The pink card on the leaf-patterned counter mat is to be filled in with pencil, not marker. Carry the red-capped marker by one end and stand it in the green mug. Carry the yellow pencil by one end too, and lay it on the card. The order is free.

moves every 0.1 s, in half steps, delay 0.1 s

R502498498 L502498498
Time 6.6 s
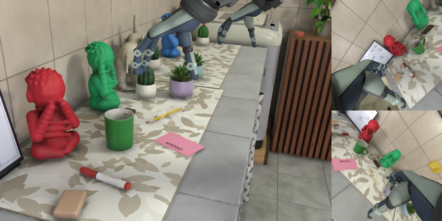C523 R553551493500600499405501530081t513490603i518589604m503590605r489590602e603466438 L502543397501600500595499470081t513510603i518411604m503411605r489410602e556478331

Rm500499500
Ri498500500m500484499r500491501
Ri496500500m500463488r500464495
Ri496500500m501452468r502446473
Ri497500500m502463463r502455456
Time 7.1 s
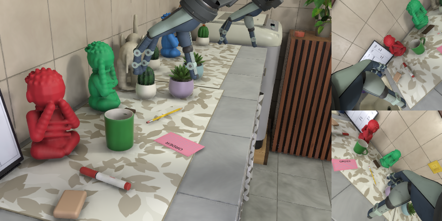C523 R552550493500600499405501530079t513490603i516589604m503573604r489578603e603466438 L502543397501600500595499470081t513510603i518411604m503411605r489410602e556478331

Rm502482472r502478459
Rr501496477
Rm500498494
R502500500m500500495r500500497
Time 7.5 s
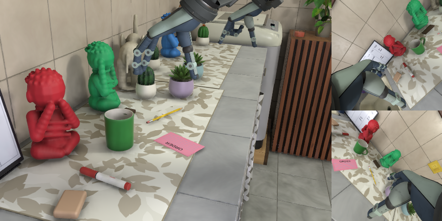C523 R552550493500600499405501530061t513490603i513589604m505536567r491534557e603466438 L502543397501600500595499470081t513510603i518411604m503411605r489410602e556478331

R488506500500502500500t500503501i500497501
R464516503500504500500t500507501i500493501
R442526505500508500500t500509499i499490498 L502500500
R428534505500510500500t500511494i500489493
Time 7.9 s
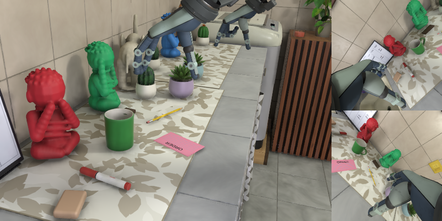C523 R547553494501600499405501532054t513494604i513584605m505537562r491534555e600468438 L502542397501600500595499470081t513510603i518411604m503411605r489410602e556478331

R424540505502512500500t500511489i500490489e458530519
R422544505502514502500t500511488i500491489e466528530
R424546505500516502500t500510491i500491493e462534531
R428548505500516502500t501510495i501490496
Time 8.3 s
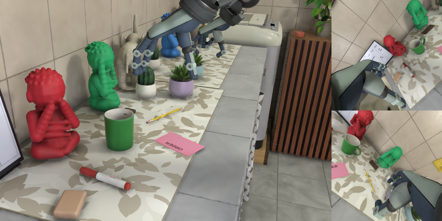C523 R530562495501600499409501541033t513508594i513570594m505537562r491534555e592474443 L502543397501600500595499470081t513510603i518411604m503411605r489410602e556478331

R428552505502516502500t501510498i501490499
R428558503502516502500t501505500i501495500
R432560503502516500500t500502500i500496500
R436562505502514500500
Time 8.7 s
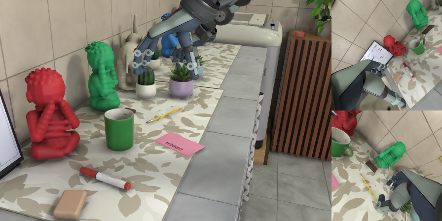C523 R514574496500600499415501552018t514518591i514560592m505537562r491534555e581485446 L502543397501600500595499470081t513510603i518411604m503411605r489410602e556478331

R440566503500514502500i500499500
R446570505500516502500t500502500
R452574503502514502500t500501499i500497499
R458576503502512502500t500506498i501493497m500500498r500500498
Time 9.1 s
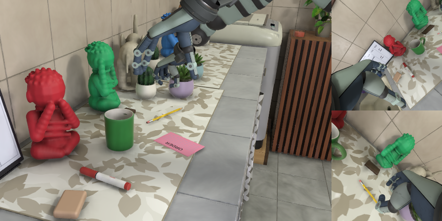C523 R501589497500600499421501562017t514518591i514559592m505537562r491534555e572500449 L502543397501600500595499470081t513510603i518411604m503411605r489410602e556478331

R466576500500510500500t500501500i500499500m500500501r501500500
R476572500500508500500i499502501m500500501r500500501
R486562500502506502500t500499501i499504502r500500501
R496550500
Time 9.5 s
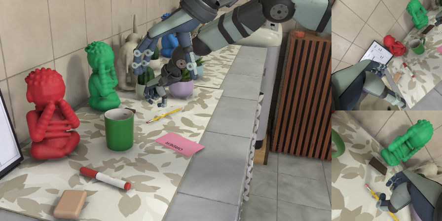C523 R493606497501600499426501567014t514520590i514557591m505536563r492534555e567517453 L502543397501600500595499470081t513510603i518411604m503411605r489410602e556478331

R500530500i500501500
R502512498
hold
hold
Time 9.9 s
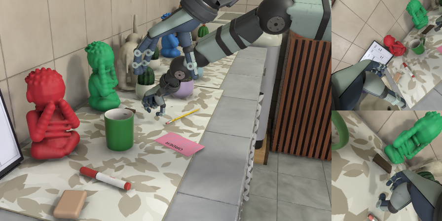C523 R493612498500600500426500568015t514520591i514558592m505537563r492534555e566524454 L502543397501600500595499470081t513510603i518411604m503411605r489410602e556478331

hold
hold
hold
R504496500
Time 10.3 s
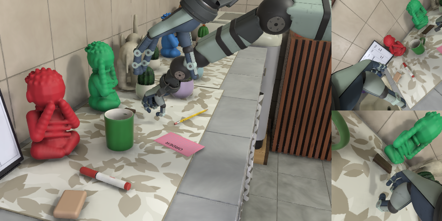C523 R493612498500600500426500568015t514520591i514558592m505537563r492534555e566524454 L502543397501600500595499470081t513510603i518411604m503411605r489410602e556478331

hold
hold
R508494498
R524480500
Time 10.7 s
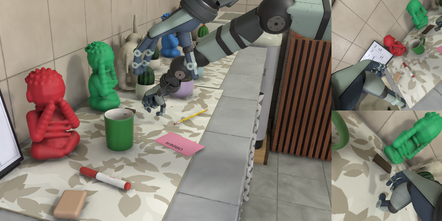C523 R493611498500600500426500568015t514520591i514558592m505537563r492534555e566524454 L502543397501600500595499470081t513510603i518411604m503411605r489410602e556478331

R542466499
R564464497
R578472497498502500500
R576496497e508464484
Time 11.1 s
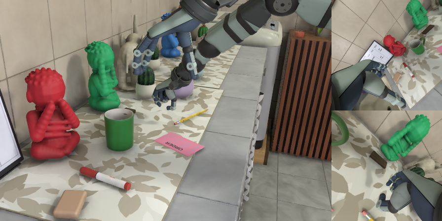C523 R503605497500600500426499568015t514520591i514558592m505537563r492534555e567513451 L502543397501600500595499470081t513510603i518411604m503411605r489410602e556478331

R564520497
R542536499
R522536502
R510524500
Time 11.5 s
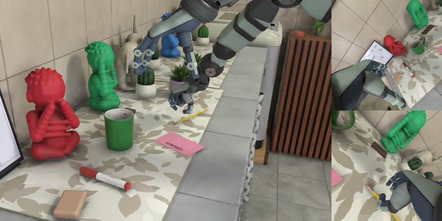C523 R515610497500600500427500568015t514520591i514558592m505537563r492534555e568509448 L502543397501600500595499470081t513510603i518411604m503411605r489410602e556477331

hold
hold
hold
hold
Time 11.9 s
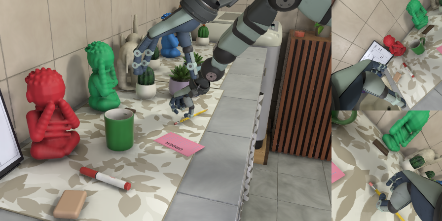C523 R515612497500600500427500568015t514520591i514558592m505537563r492534555e568510449 L502543397501600500595499470081t513510603i518411604m503411605r489410602e556477331

R502504500500502500500
R502508498
R500510498
R500508498
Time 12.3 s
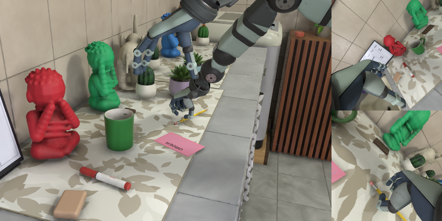C523 R515613497500600500427500569015t514520591i514558592m505537563r492534555e568511449 L502543397501600500595499470081t513510603i518411604m503411605r489410602e556477331

R502508498500502500500
R502510496
R502510496
R502510498
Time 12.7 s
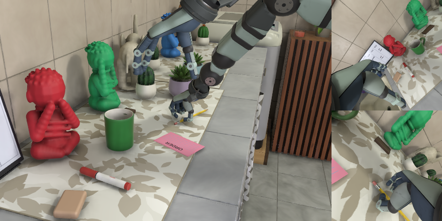C523 R515616496500600500428500569015t514520591i514558592m505537563r492534555e567513449 L502543397501600500595499470081t513510603i518411604m503411605r489410602e556477331

R502510498
R502510498500502500500
R504510498
R502498498500500500500
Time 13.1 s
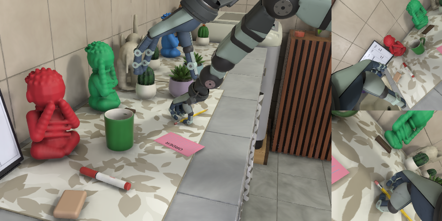C523 R515617496500600500429500570014t514520590i514558591m505537563r492534555e567515449 L502543397501600500595499470081t513510603i518411604m503411605r489410602e556477331

hold
R502498500
hold
hold
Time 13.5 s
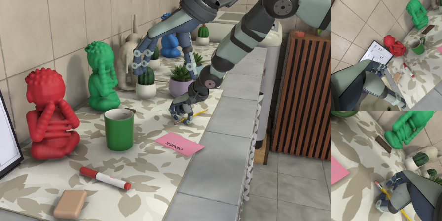C523 R515617496500600500428500570015t514520590i514558591m505537563r492534555e567514449 L502543397501600500595499470081t513510603i518411604m503411605r489410602e556478331

hold
Rt501503500i500497500
Rt501505500i501495500
hold
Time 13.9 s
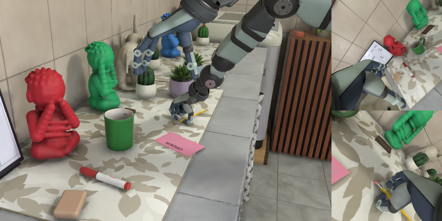C523 R515617496500600500428500570013t514521591i514557591m505537563r492534555e567514449 L502543397501600500595499470081t513510603i518411604m503411605r489410602e556477331

Ri500495500
Rt500502500i500495500
Ri500495500
Rt500502500i501495500
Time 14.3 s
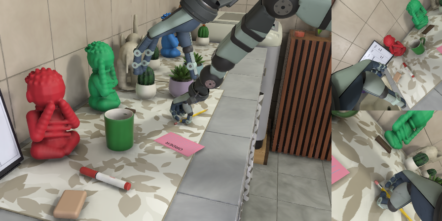C523 R515617496500600500428500570006t515525591i515552592m505537563r492534555e567514449 L502543397501600500595499470081t513510603i518411604m503411605r489410602e556477331

Rt500503500i501495500
Rt500503500i501495500
Rt500504500i500495500
Rt500504500i500496500
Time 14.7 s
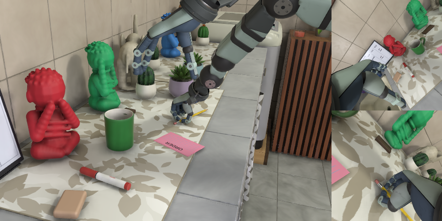C523 R515617496500600500428500570000t515528591i516546592m505537563r492534555e567514449 L502543397501600500595499470081t513510603i518411604m503411605r489410602e556477331

R502500498t500501499i500499499m500500499
Rt501503497i501497497m500500497r500500498
hold
R502502500t501505498i501495498m500500497r500500497
